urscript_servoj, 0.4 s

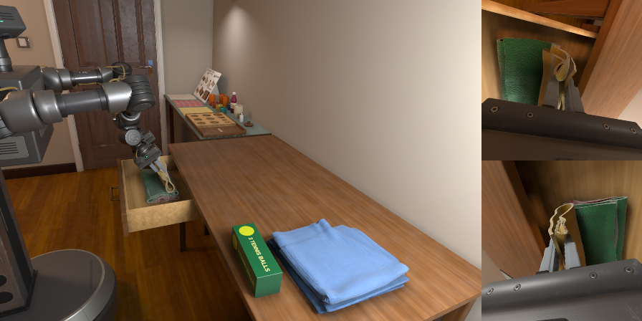R joints 99 -2 -123 108 -68 -33 114, 534 -48 776, 56 -2 -83, -83 3 -56, 11. L joints 96 19 -120 117 -65 -41 95, 540 148 775, 56 -2 -83, 83 -3 56, 11. Torso joints 627. Base. Camera 343 -1202 1353, 41 81 -41, 90 -43 6
servoj([1.7332, -0.0408, -2.1459, 1.8927, -1.1919, -0.5703, 1.9818]) # right
rq_move(230) # right
servoj([1.6764, 0.3235, -2.0914, 2.0500, -1.1309, -0.7144, 1.6497]) # left
rq_move(230) # left
set_torso([0.627])
set_base([0.000, 0.000, 0.0000])

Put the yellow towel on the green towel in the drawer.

servoj([1.7073, -0.0695, -2.1601, 1.9164, -1.2059, -0.5675, 2.0348]) # right
rq_move(236) # right
servoj([1.6472, 0.3151, -2.1036, 2.0842, -1.1504, -0.7265, 1.6976]) # left
rq_move(236) # left
set_torso([0.625])
set_base([0.000, 0.000, -0.0002])
